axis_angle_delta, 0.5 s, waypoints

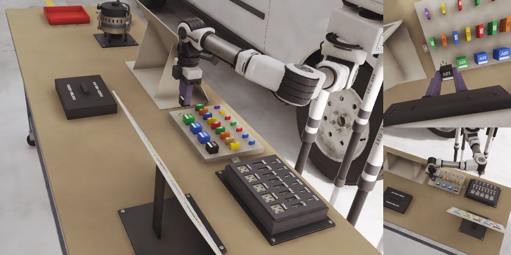R 696 -163 68, 0 0 -100, 0 100 0, 27. Base. Camera 1222 896 687, -40 -75 -52, -90 42 9

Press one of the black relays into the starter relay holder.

position: -0.6 10.8 2.9; rotation: 0.34 0.94 0.08 0.2; gripper: 0.0
base: 0.0 0.0 0.0
